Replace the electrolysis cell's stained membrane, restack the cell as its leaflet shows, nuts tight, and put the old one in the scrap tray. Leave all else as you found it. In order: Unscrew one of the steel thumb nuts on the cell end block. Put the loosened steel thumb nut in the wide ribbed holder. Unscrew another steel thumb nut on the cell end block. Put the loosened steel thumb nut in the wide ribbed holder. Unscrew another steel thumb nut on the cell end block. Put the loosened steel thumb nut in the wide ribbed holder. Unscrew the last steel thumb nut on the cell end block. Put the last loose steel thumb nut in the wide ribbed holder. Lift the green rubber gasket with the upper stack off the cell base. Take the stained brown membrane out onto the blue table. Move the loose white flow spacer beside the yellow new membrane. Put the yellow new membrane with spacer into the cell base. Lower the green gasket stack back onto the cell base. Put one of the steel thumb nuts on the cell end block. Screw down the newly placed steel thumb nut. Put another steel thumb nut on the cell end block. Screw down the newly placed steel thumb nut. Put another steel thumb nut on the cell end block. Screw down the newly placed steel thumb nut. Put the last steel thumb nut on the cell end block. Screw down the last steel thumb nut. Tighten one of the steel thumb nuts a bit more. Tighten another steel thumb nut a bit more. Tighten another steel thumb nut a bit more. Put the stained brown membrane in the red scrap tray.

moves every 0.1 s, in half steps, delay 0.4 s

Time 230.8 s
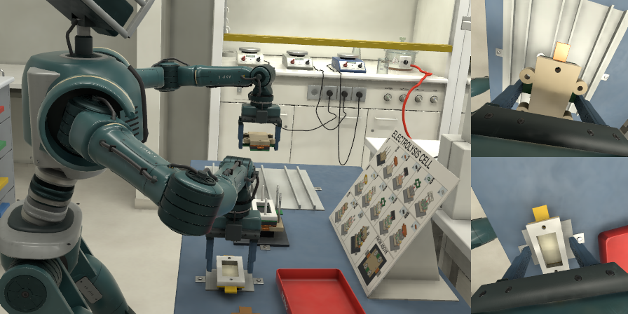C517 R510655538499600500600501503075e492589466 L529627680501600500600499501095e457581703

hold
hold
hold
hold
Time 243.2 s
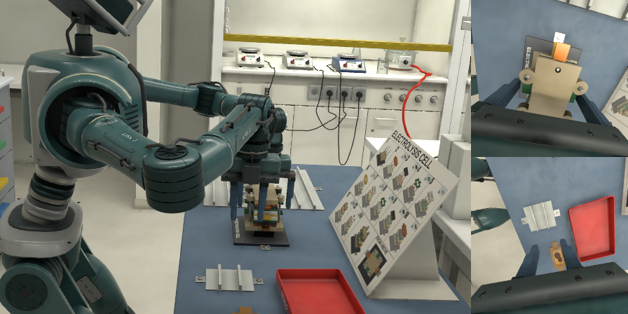C517 R516620526500600500600500502042e485577458 L529641600500600500600500501110e491589664

L500450500
L500468500500500500500
hold
L500496500
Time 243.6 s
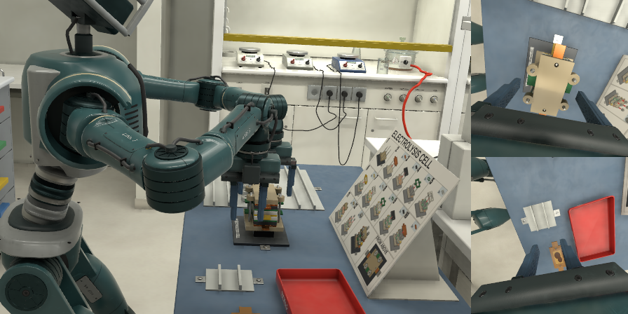C517 R516620526500600500600500502042e485577458 L529631600501600500600499502110e491585665

hold
hold
hold
hold
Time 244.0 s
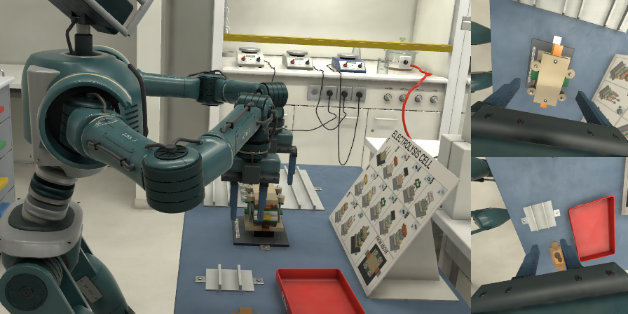C517 R516620526500600500600500502042e485577458 L529626600501600500600499501110e492582665

L500502500
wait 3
L497498524500482500460
L493496548500462500460
L488494575500440500460
L483494591500426500460
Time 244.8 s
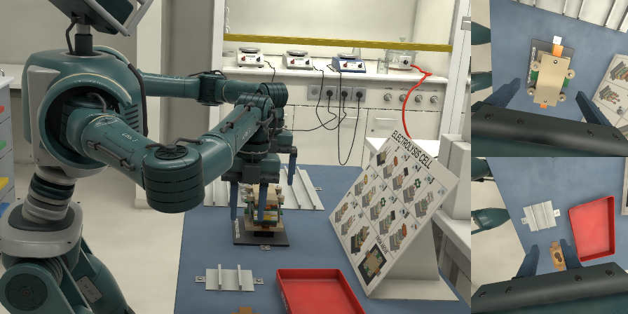C517 R516620526500600500600500502042e485577458 L529626600501600500600499502110e492582665

L481496601500418500460
L482502604500414500461
L481516601501412503500
L480532596501412503500
